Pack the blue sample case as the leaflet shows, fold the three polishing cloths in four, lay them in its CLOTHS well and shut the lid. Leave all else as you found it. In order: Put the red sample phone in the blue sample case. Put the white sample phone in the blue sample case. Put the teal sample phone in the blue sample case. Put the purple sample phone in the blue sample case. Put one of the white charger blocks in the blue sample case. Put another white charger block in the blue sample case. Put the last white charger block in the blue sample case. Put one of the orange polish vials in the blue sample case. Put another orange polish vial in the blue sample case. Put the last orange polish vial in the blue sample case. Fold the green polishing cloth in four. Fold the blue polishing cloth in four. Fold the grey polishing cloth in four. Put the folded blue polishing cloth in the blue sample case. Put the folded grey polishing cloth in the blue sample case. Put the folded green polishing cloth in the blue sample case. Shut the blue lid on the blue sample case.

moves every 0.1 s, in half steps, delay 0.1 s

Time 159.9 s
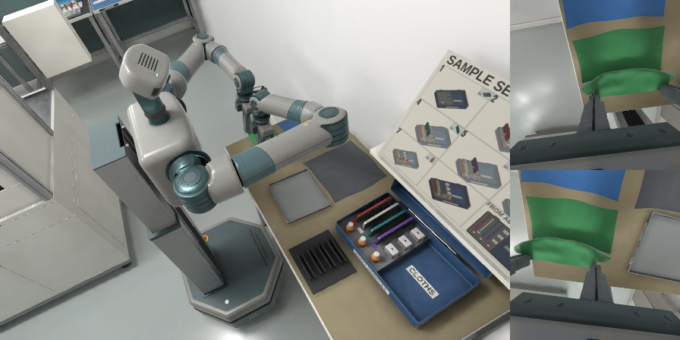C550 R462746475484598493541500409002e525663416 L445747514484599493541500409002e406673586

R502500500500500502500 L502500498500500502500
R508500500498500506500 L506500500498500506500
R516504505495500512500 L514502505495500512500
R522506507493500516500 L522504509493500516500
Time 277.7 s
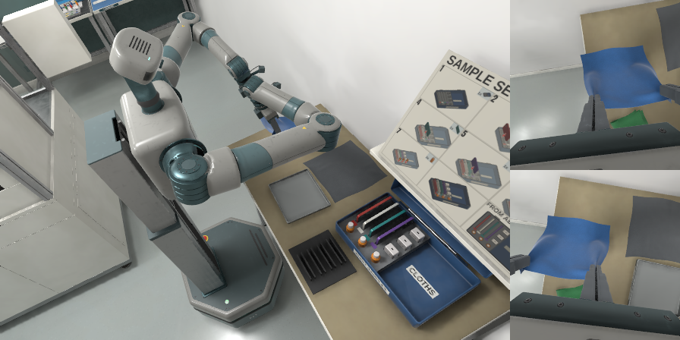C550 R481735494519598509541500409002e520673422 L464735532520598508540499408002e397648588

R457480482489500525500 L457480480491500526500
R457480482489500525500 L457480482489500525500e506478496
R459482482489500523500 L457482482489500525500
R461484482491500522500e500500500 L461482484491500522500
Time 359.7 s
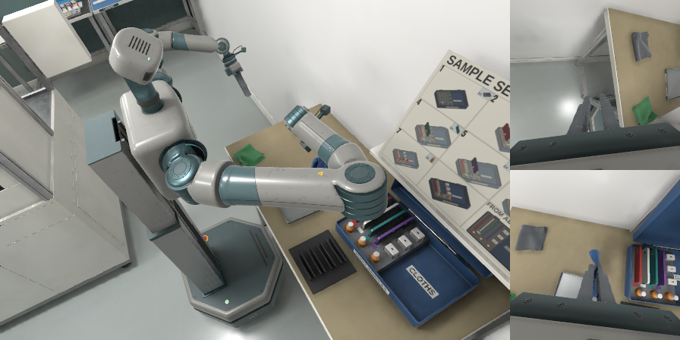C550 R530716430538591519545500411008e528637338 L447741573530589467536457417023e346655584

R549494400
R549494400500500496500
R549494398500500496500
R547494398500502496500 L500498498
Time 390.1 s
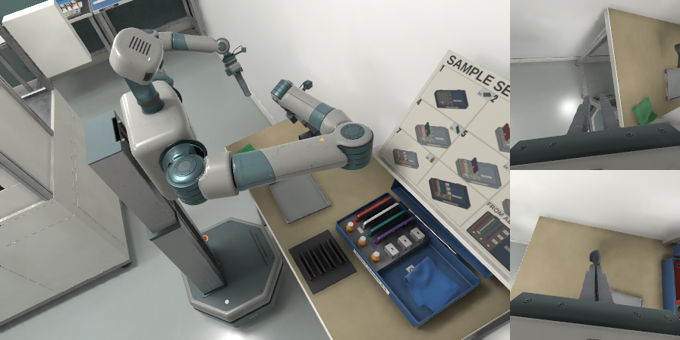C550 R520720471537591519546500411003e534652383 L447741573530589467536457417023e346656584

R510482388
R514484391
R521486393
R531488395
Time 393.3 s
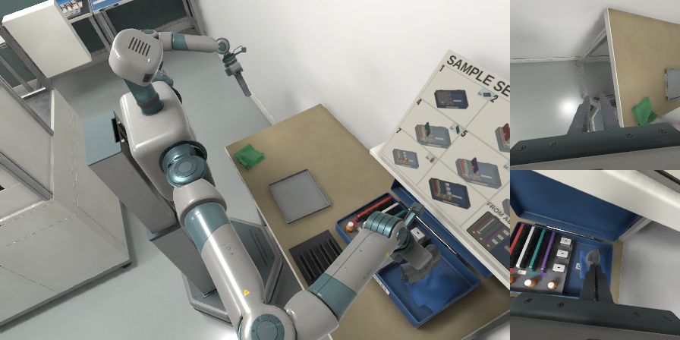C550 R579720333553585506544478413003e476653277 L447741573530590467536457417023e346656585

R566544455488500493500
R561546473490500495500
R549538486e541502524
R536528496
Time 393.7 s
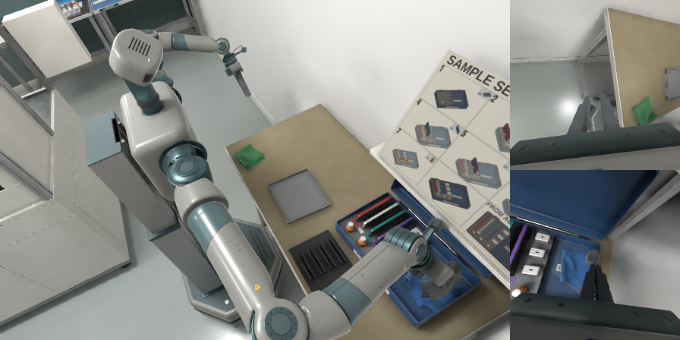C550 R591727324556583500543471415003e482654280 L447741573530590467536457417023e346656585

R520514499498500498500
hold
hold
R498498500
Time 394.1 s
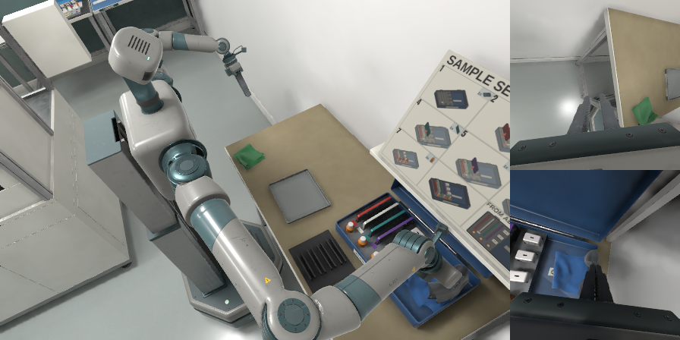C550 R596731323556583498543469415003e486655283 L447741573530590467536457417023e346655585

hold
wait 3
R498496502
hold
hold
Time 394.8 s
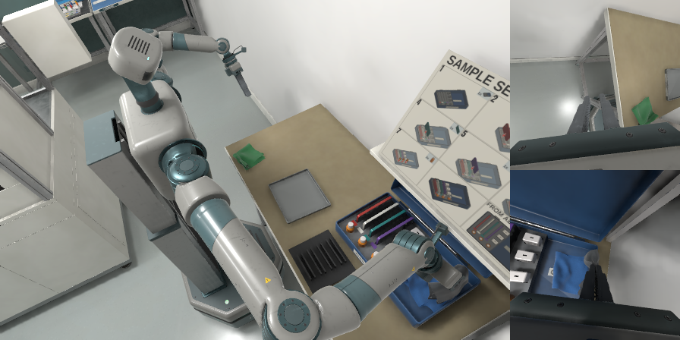C550 R596731323556583498543469415003e486655283 L447741573530590467536457417023e346655585

R498498502
hold
hold
hold
hold
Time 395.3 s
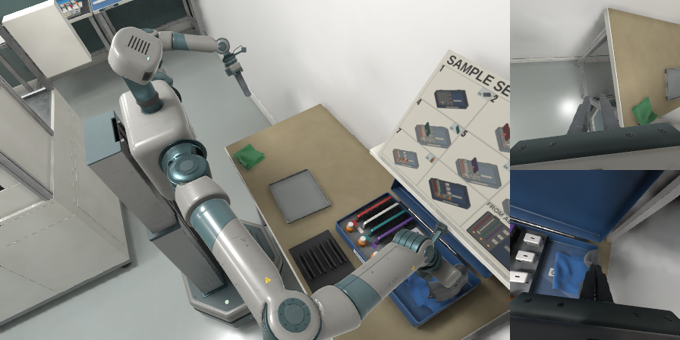C550 R596731324556583498543469415003e486655283 L447741573530590467536457417023e346655585

R498500494
R499504490
R497508488
R495512490
R490518499
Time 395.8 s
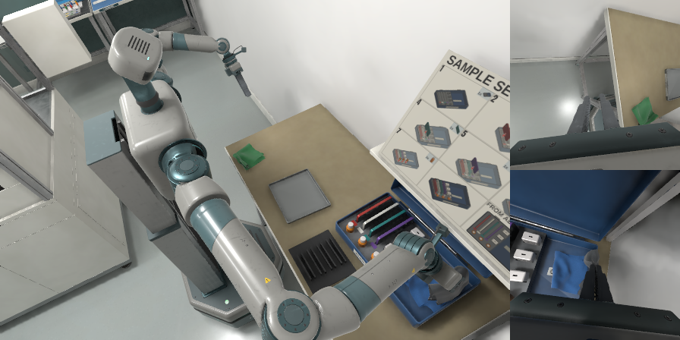C550 R595732322556583498543469415003e486655283 L447741573530590467536457417023e346655585

R485520511
R481520525
R478516531
R478514535
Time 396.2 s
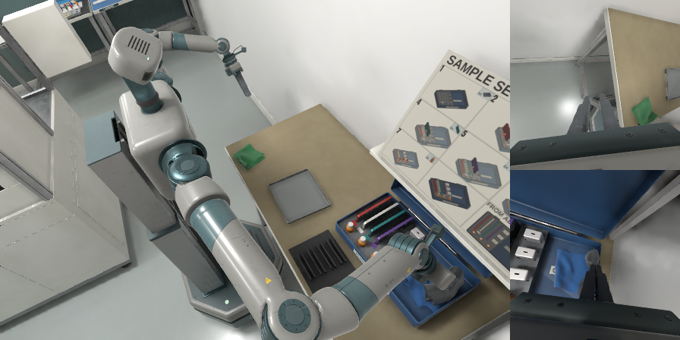C550 R593736324556582498543469415003e486655283 L447741573530590467536457417023e346655585

R478514535
R478516535
R480518533
R480520531
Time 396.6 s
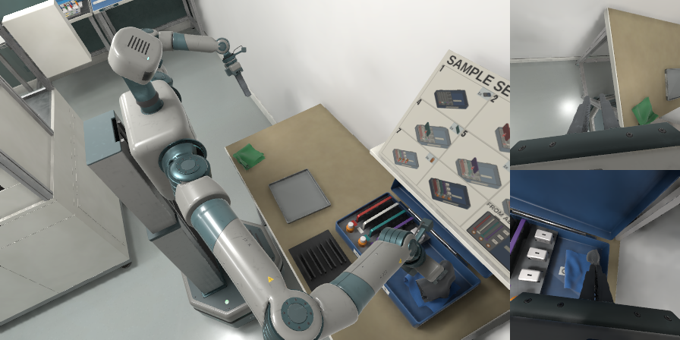C550 R590739330557582498543469415003e486656283 L447741573530590467536457417023e346655585

R482522529
R482526529
R484528529e517504511
R485530527e517502511
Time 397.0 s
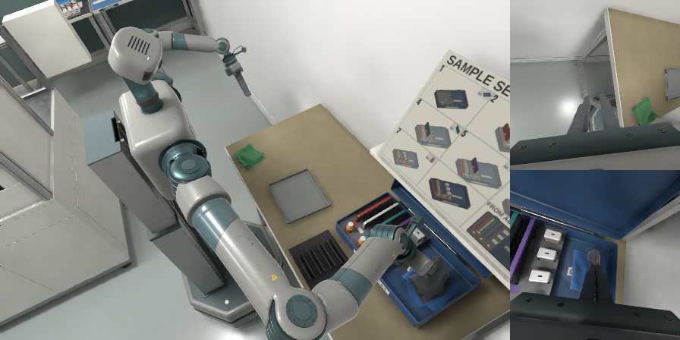C550 R587743336556583498543469415003e488657284 L447741573530590467536457417023e346655585

R487530525
R487532521
R487534519
R489532517
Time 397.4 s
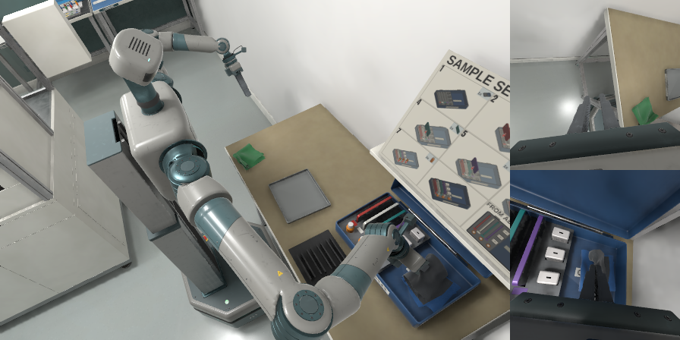C550 R585749340557582498543469415003e491658286 L447741573530589467536457417023e346656585

R489528515
R491522512
R494516508
R496508504
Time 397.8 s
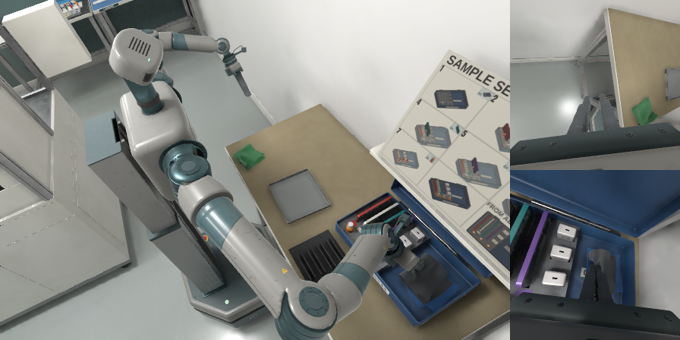C550 R583754342556583498543469415003e493660288 L447741573530590467536457417023e346656585

hold
hold
hold
R498502496500510500500
R498506492500520500500
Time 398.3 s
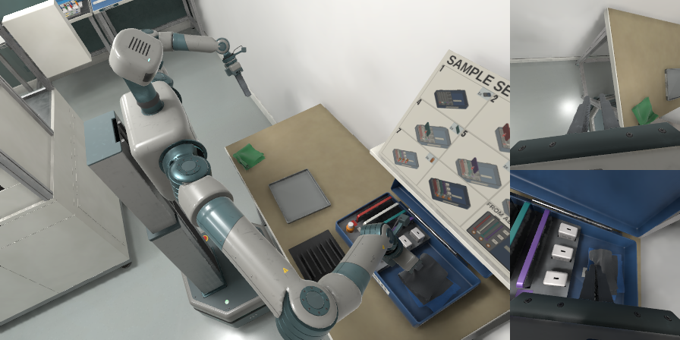C550 R583755343556583498543469415003e493660288 L447741573530590467536457417023e346656584

R498510492500526500500
R498510492500526500510
R498506496500520500509
R498502498500510500516
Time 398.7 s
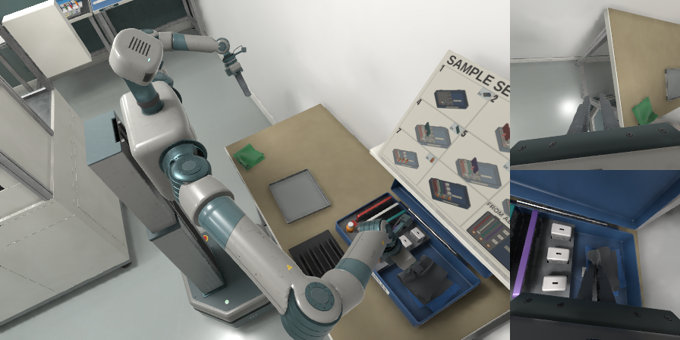C550 R583757342555583491530469410013e496661291 L447741573530590467536457417023e346656584

R496502502
R496502504500500500514
R494500510
R491498512
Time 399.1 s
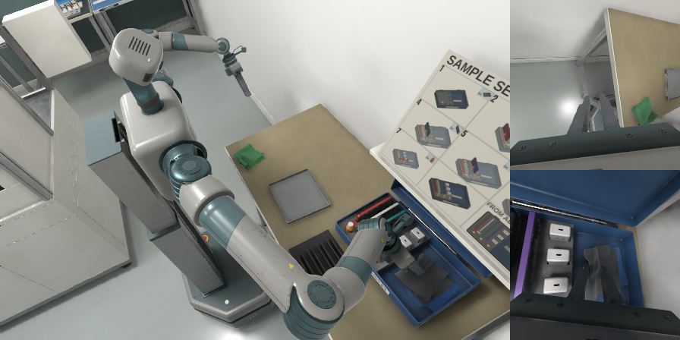C550 R583757342555583489528469409028e497662292 L447741573530589467536457417023e346656584

R491496516
R489494517
R489490517
R489486517
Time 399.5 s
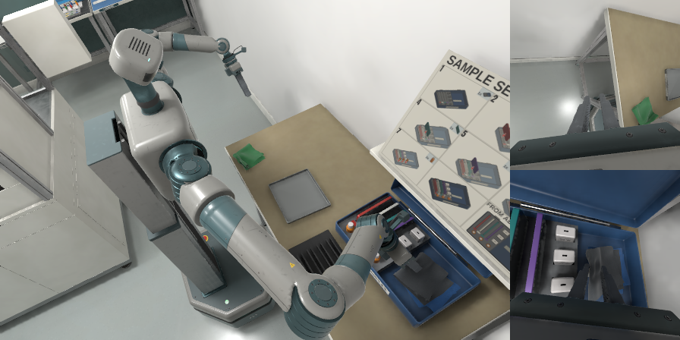C550 R582757345555583489528469409028e497662292 L447741573530590467536457417023e346656584

R491480514
R491476512
hold
R496488502
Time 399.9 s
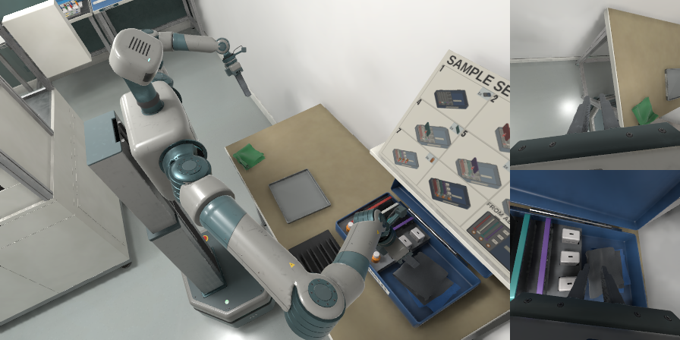C550 R580754347555583489528469409028e498662292 L447741573530590467536457417023e346656584

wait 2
R498498500
hold
R498496500
R496488500502498500500
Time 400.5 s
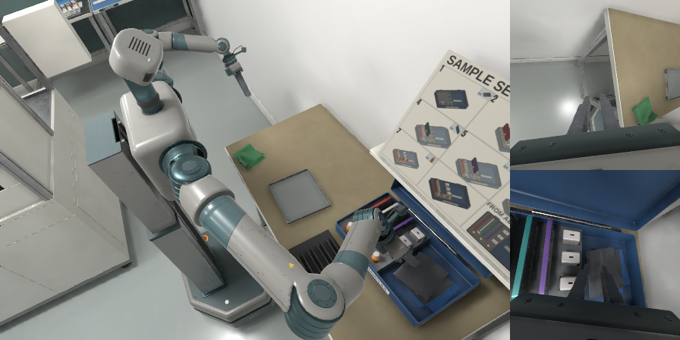C550 R580753348555583489528469409028e497662292 L447741573530589467536457417023e346656584

R494476498506496500500
R490464497510494503500
R488454495512492505500
R484448495514488507500
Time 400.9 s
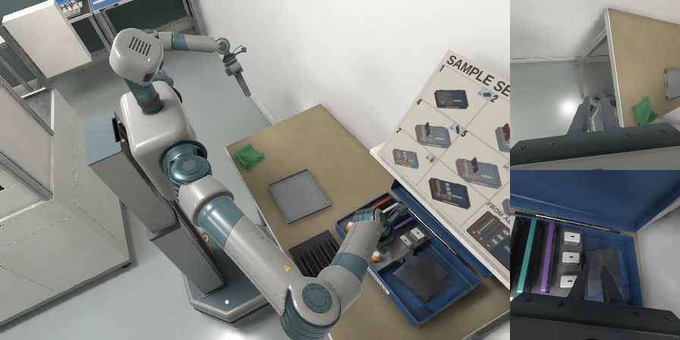C550 R579749347555584494531473409028e495660290 L447741573530589467536457417023e346656584

R484444493516488509500
R482442491516486509500
R482444491515486511500
R482450491514488509500
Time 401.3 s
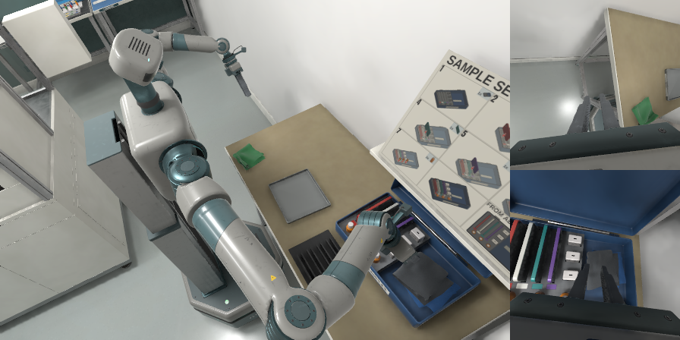C550 R576740346550586505538482409028e488657284 L447741573530589467536457417023e346656584

R486458493512490509500
R488470495510492506500
R492478496
hold
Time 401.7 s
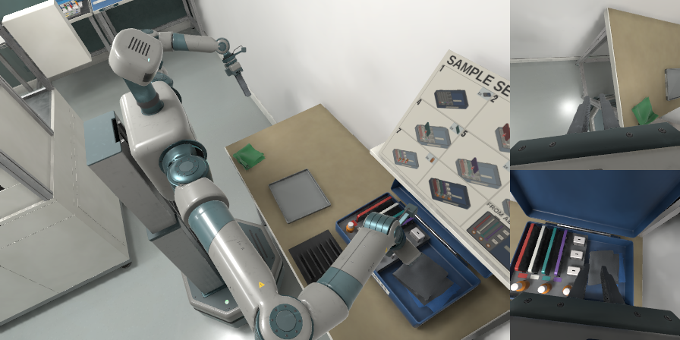C550 R574733345546588513544490411028e482655281 L447741573530589467536457417023e346656585

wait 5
R498500498
hold
hold
hold
R492498510502500500500
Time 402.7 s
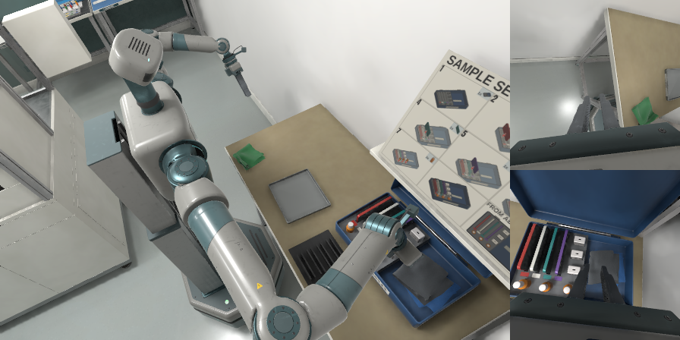C550 R574732345545588514545491411028e481654280 L447741573530590467536457417023e346656585

R483498523502500500503
R472498545502500502500
R461498562502500502500
R450500580504500502500
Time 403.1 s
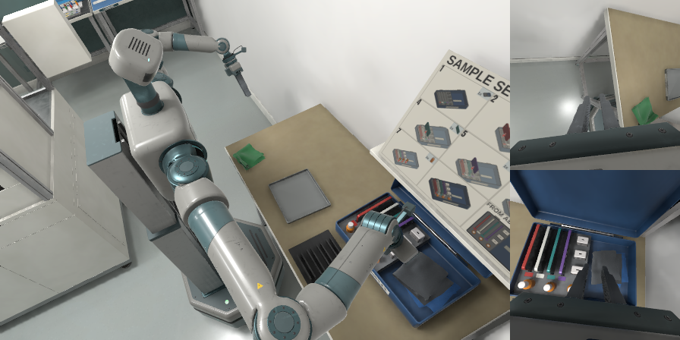C550 R572732348545588515545492411031e482655280 L447741573530590467536457417023e346656585

R441500591504500502505
R437500599504500502500e541500524
R435500601504500504500e547498530
R435500603504498504500
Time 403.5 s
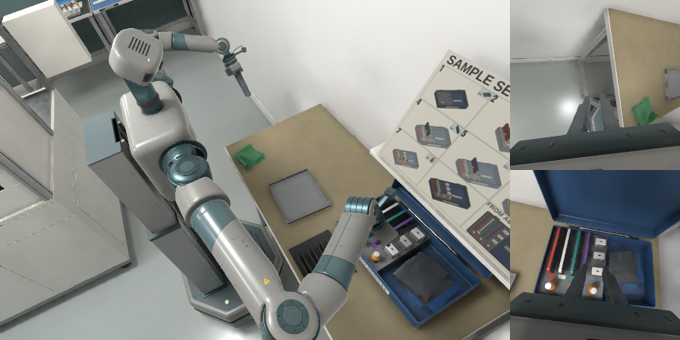C550 R563733363544588516544494411036e486655283 L447741573530590467536457417023e346656585

R435500603504498504504
R435500601504500504500
R435500601506500504500
R435502601e567508559
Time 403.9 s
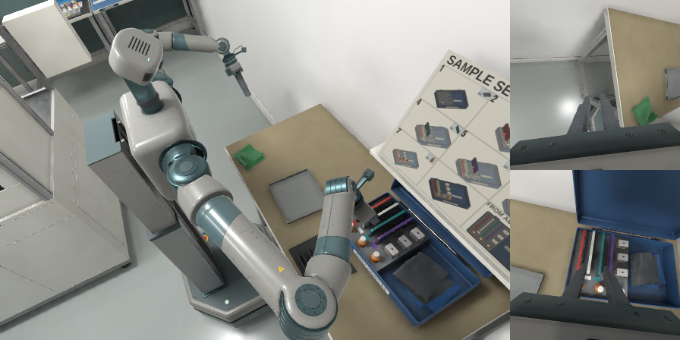C550 R552733381542589518545497411040e495656290 L447741573530590467536457417023e346656585

R435502601504498502500e571510570
R437502603502498502500e578510584
R439504603502496504503e577512594
R439506603500496504500
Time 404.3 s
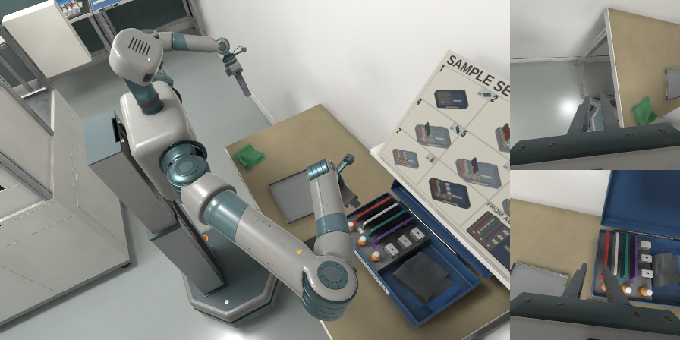C550 R541733398541589520545499411040e507658301 L447741573530590467536457417023e346656585

R439508603500496504500
R439508603500496502500
R439508603500494502500
R439508603500494502500e559520631
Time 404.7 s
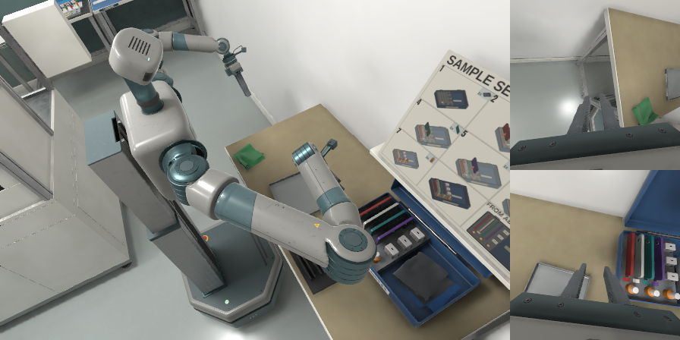C550 R531735416538590520547500412043e520661320 L447741573530590467536457417023e346656584

R439508601500494502500
R439506601500496502500
R439506601500496502500
R439506603498496502500e529520646
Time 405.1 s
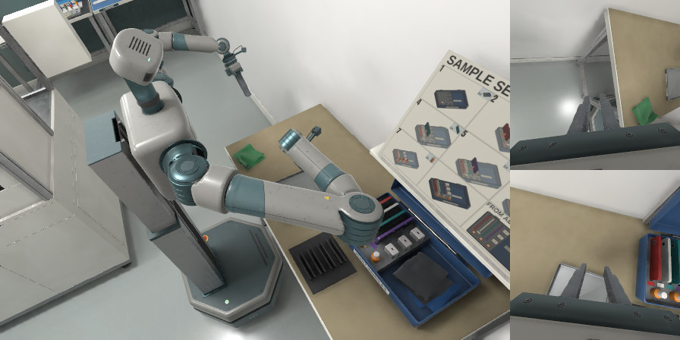C550 R520736434537591521550500413043e529665343 L447741573530589467536457417023e346656584

R437508601498494502500e519518645
R433508597500494502500e509518639
R425508590500494502500
R418508582500492502500
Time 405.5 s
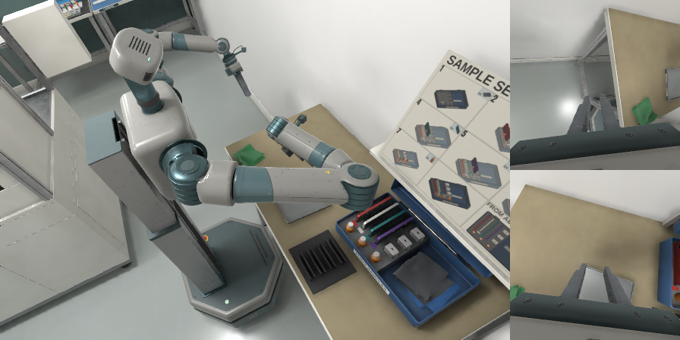C550 R510738452535591521552499415043e533668367 L447741573530589467536457417023e346656584

R410506576498492502500
R406508573498492500500e479524631
R404508573498492500500e471522633
R404508573498492500500e468520627
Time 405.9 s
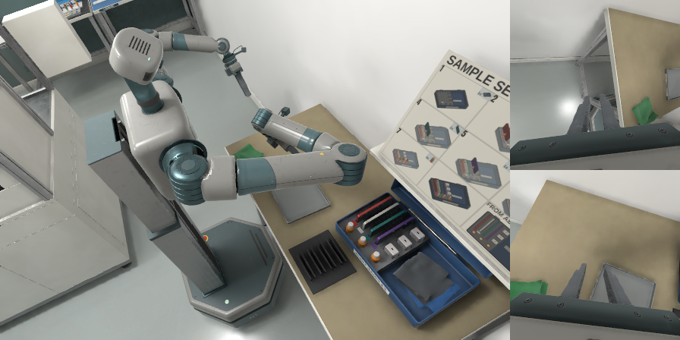C550 R495739466534592521556499417043e531673390 L447741573530590467536457417023e346656584

R406508571498492500500e458522624
R404508571500492502500e450524618
R404508571500492502500e448514614
R404508571500492502500e446484617
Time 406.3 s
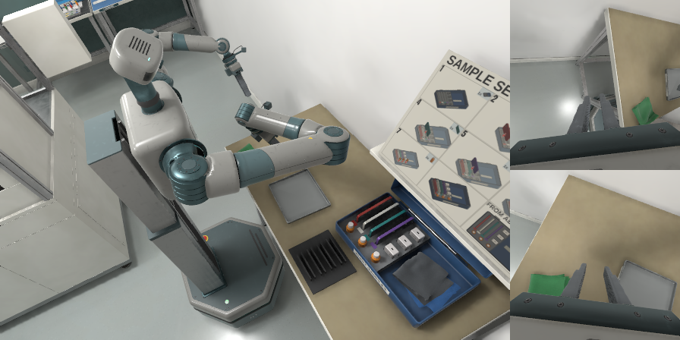C550 R477741480532592522560498420043e522677417 L447741573530589467536457417023e346656584

R406508571498490500500e440476617
R406508571498490500500e434486609
R404510569498492500500
R407516565500492500500
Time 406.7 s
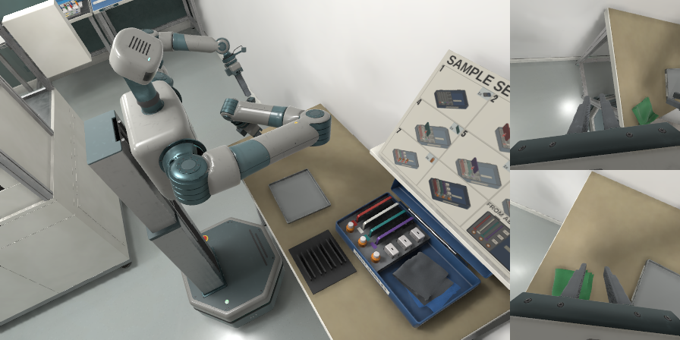C550 R463743491531592522563497423043e514675432 L447741573530589467536457417023e346656584

R409524557500492502500
R420538542500492502500
R432546529500492500500
R449544515502494500500
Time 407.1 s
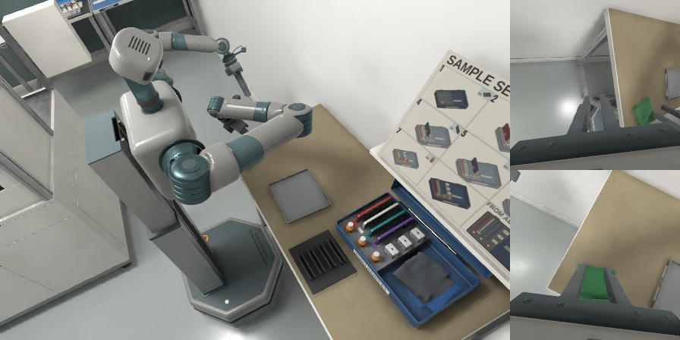C550 R447747502530593522567496426043e501679446 L447741573530589467536457417023e346656584

R464534508502496500500e471536513
R478520503e482528505
Re492518500
hold
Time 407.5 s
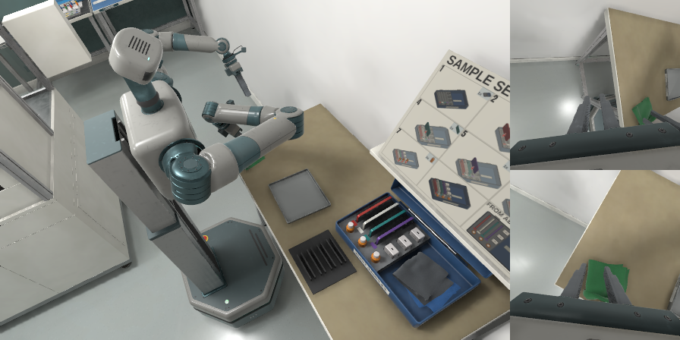C550 R440754504529593523569496427043e495685449 L447741573530589467536457417023e346656585

R498498498
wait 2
R498502498
R496506496
R496512496
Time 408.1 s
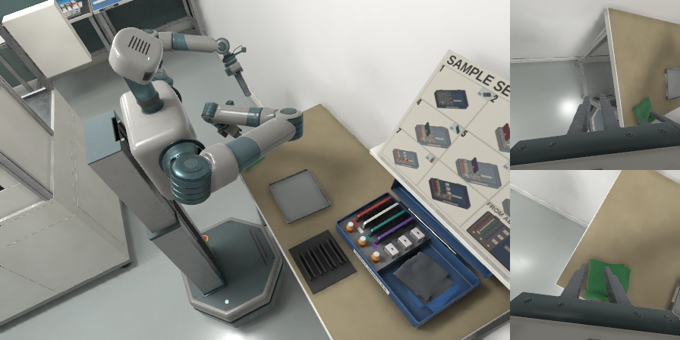C550 R440754504529593524569497428043e495686449 L447741573530589467536457417023e346656585

R494516494
R492522494
R490528494
R492530494
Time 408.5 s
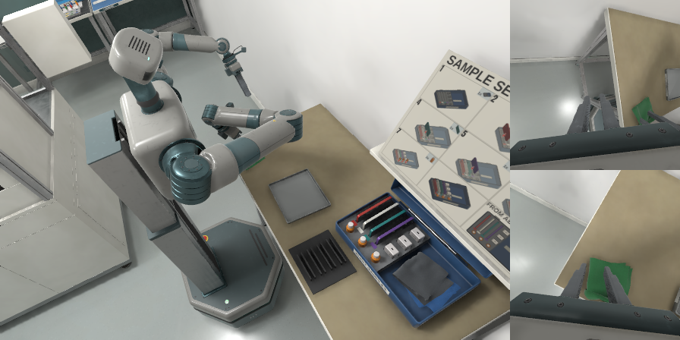C550 R439757504529593523569497428043e494687449 L447741573530589467536457417023e346656585

R492530494
R494528496
R496524496
R496520496
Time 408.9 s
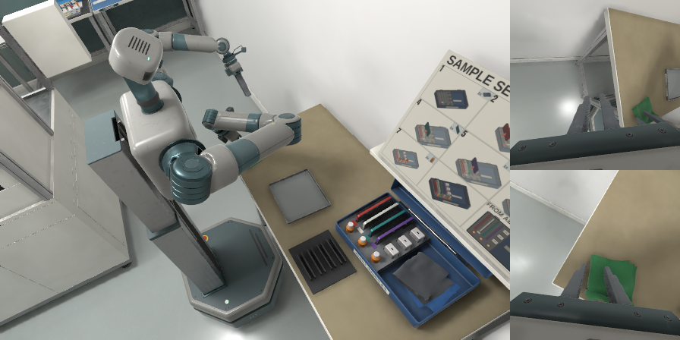C550 R438763503529593523569497428043e493691448 L447741573530589467536457417023e346656585

R498514496
hold
hold
hold
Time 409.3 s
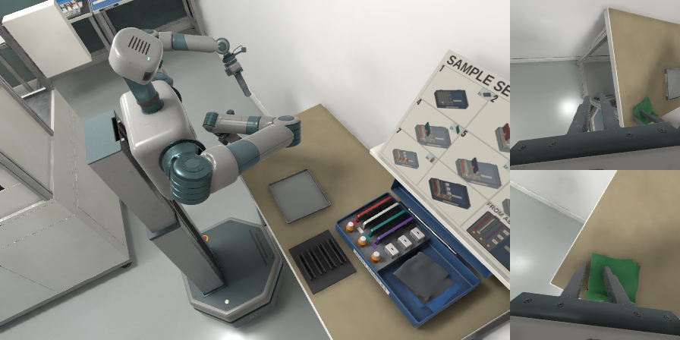C550 R437766503529593523569497428043e492693448 L447741573530589467536457417023e346656585

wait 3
R498500498
R500500498500500500492
R500500496
R502498492500500500494
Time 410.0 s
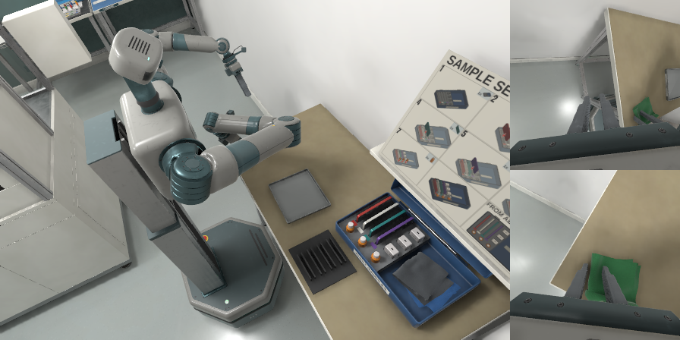C550 R437766503529593523569497428035e492693448 L447741573530589467536457417023e346656585

R505498490
R506498490500500500493
R506500492
R506500492500500500493
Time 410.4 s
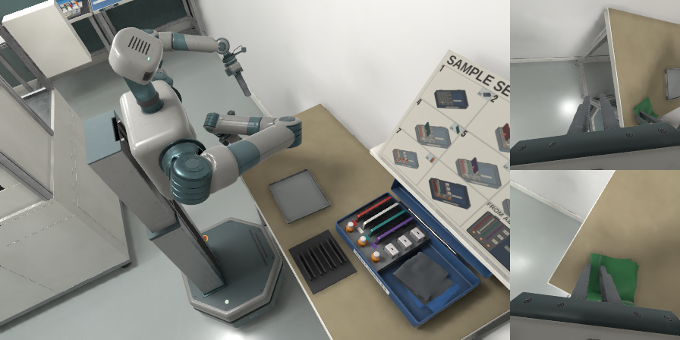C550 R438766502529593523569497428022e493693447 L447741573530589467536457417023e346656585

R506500490
R506500490500500500494
R506500490
R506500490500500500495
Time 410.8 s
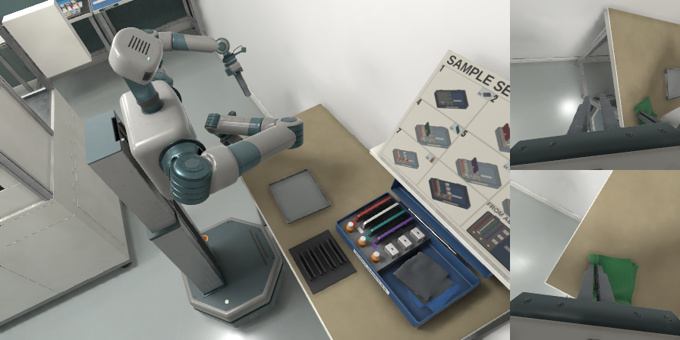C550 R439766501529593523569497428007e494693446 L447741573530589467536457417023e346656585

R506500490
R506502490
hold
R502500494
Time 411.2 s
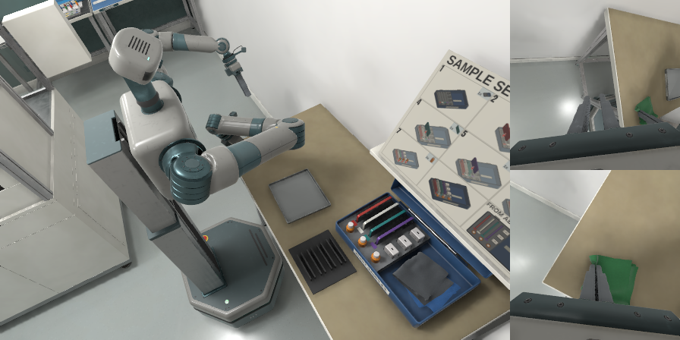C550 R440766500529593524569497428003e495693445 L447741573530589467536457417023e346656585

hold
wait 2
R500494496
R502488494
R506478492
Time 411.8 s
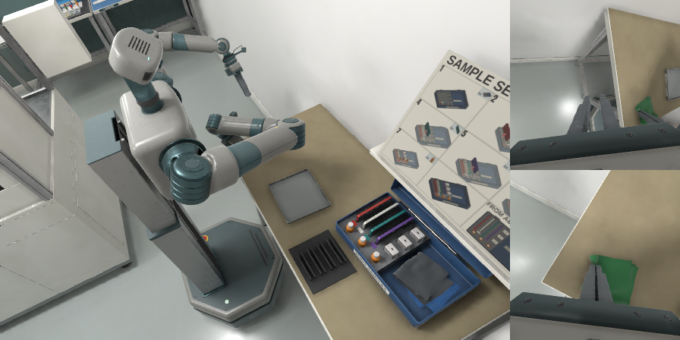C550 R441766499529593523569497428003e496693445 L447741573530589467536457417023e346656585

R508468490
R511458489
R511454485
R513452483
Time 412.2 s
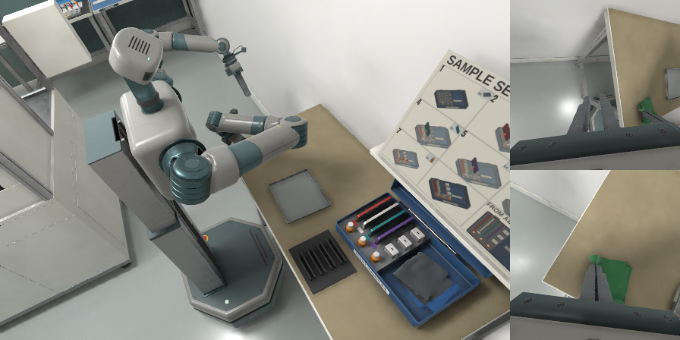C550 R442760498529593523569497428003e498691444 L447741573530589467536457417023e346656584

R517450483
R517454485500502500500e518470495
R515460485
R511468489
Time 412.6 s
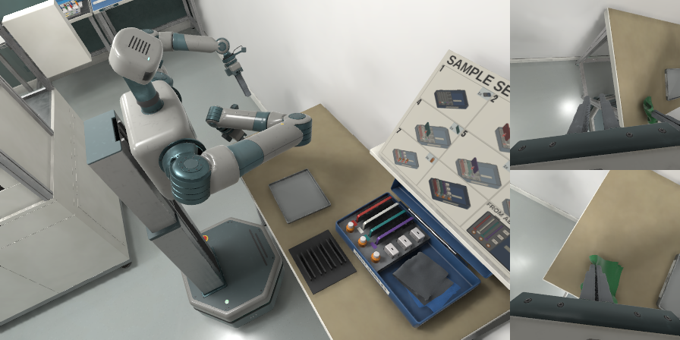C550 R446752495529593523569497427003e502685442 L447741573530589467536457417023e346656585

R506476490500502500500
R504486494
hold
hold
